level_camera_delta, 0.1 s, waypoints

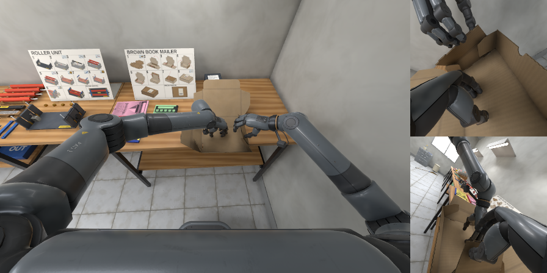R 170 521 404, -33 93 18, -82 -37 43, 41, tips 15 17 124, 26 75 125, 6 75 124, -15 76 121. L 66 624 467, -11 99 6, -96 -10 -25, 40, tips 17 -19 124, 26 -75 125, 6 -75 125, -15 -75 121. Base. Head 0 54. Camera 647, 0 81 59, 100 0 0

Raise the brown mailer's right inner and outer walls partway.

R570490500507514513497t502504499i500500500m500499500r500500500 L499510499499500502506t501500500i501489501m500500500r500500500 B500500500 E498500
